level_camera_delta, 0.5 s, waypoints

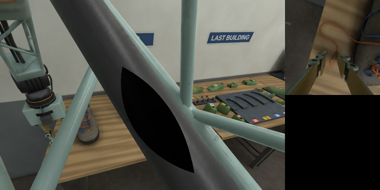R -375 555 399, 0 100 0, 89 0 45, 34. Camera 585, 2 56 83, 100 -3 0

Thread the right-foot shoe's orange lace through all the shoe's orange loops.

R500508501500500500466
